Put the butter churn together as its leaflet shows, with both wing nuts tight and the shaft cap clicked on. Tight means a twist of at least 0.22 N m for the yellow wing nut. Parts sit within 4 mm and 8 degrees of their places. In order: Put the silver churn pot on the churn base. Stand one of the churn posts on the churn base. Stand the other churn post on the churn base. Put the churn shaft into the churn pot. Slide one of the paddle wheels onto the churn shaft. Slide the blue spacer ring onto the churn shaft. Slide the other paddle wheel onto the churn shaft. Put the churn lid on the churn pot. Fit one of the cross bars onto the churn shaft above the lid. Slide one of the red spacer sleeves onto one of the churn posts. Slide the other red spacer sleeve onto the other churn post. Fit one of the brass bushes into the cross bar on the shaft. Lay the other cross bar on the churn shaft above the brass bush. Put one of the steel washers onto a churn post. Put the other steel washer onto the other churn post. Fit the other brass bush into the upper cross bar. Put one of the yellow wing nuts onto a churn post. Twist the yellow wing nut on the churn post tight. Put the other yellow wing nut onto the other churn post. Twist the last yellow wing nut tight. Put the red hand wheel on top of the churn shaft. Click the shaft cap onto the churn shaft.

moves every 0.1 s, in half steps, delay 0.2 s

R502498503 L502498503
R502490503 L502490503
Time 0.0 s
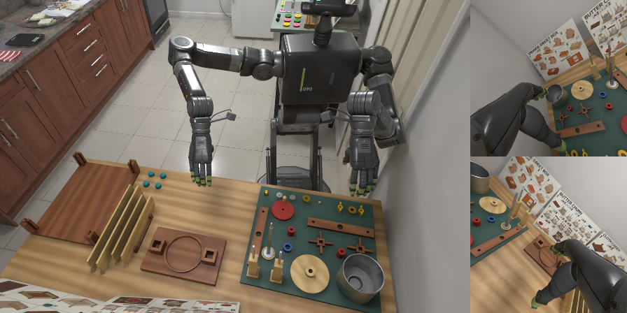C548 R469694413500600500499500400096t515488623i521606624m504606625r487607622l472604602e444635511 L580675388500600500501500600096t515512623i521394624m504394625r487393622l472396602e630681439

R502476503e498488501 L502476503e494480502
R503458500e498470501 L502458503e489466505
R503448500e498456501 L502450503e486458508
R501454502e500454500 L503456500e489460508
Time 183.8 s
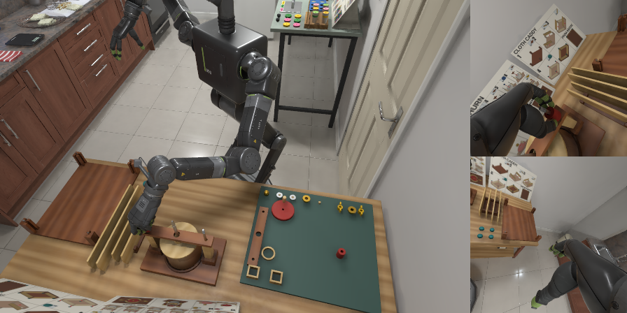C548 R382650543500600500426500433096t515488623i521606624m504606625r487607622l472604602e410617636 L419709369497600501565501576027t514475624i524433626m506434625r490458556l478459552e500692421

Lm501496500
Lt500501500r500500504l500500503
Lr500500502l500500502
Lr500500502l500500502
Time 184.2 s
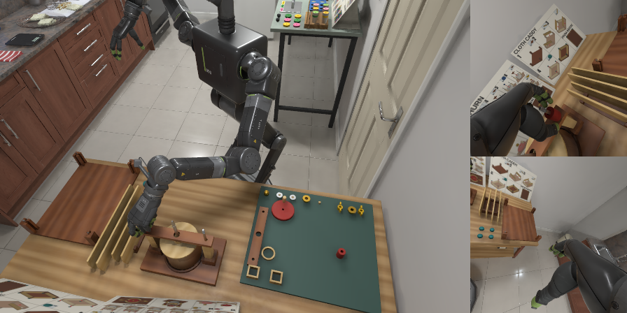C548 R382650543500600500426500433096t515488623i521606624m504606625r487607622l472604602e410617636 L419709369497600501565501576042t515482624i524424626m507425625r490459565l478460558e500692421

hold
Lr500500501
L503496500
L503486500
L502468499
L502440499
L502414499
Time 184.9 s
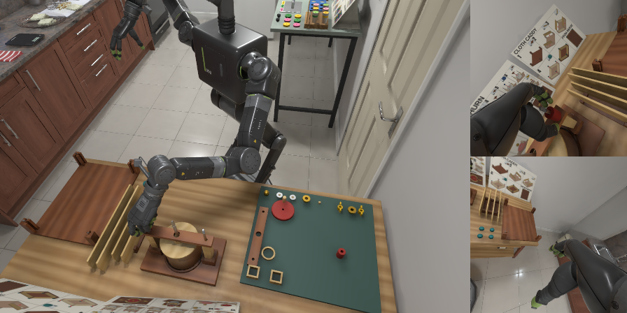C548 R382650543500600500426500433096t515488623i521606624m504606625r487607622l472604602e410617636 L419707369497600501565501576042t515482624i524424626m507425625r490459565l478461559e500691421

L512410499
L526430499500498500500
L555452498500496500500
L587468495500492500500
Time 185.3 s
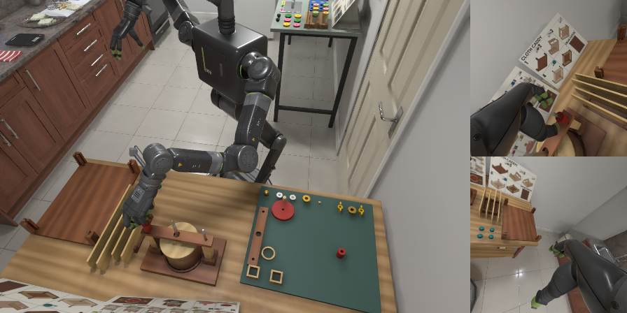C548 R382650543500600500426500433096t515488623i521606624m504606625r487607622l472604602e410617636 L420692369497600501565501576042t515482624i524424626m507425625r490459565l478461559e498684417

L610478493500490500500
L622486492502490499500
L625492493502490499500
L626498491502488499500
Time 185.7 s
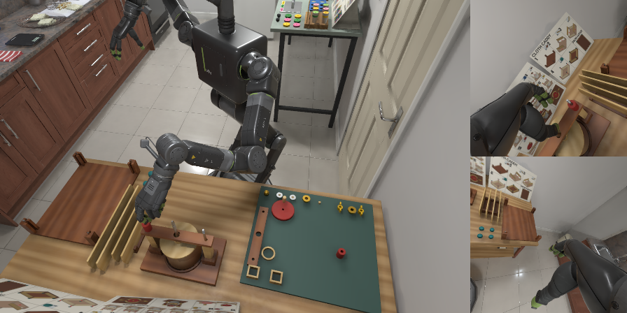C548 R382650543500600500426500433096t515488623i521606624m504606625r487607622l472604602e410617636 L437686368497600500560502580042t515482624i524424626m507425625r490459565l478461559e511687415

L625508493502488499500
L625514493502488499500
L623520494500490497500
L622526492500490497500
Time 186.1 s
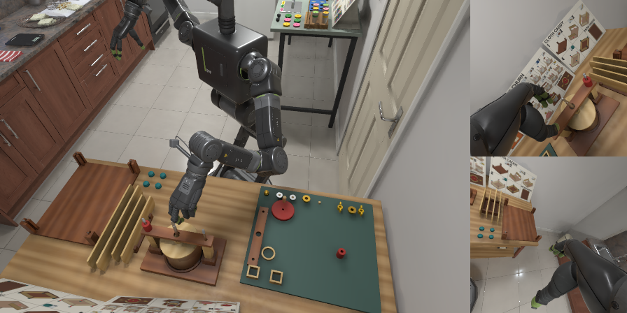C548 R382650543500600500426500433096t515488623i521606624m504606625r487607622l472604602e410617636 L462687367497600500554501584042t515482624i524424626m507425625r490459565l478461559e530690417

L617532493500490497500
L615540492502488499500e577528550
L613546493500490500500
L613550493500490500500
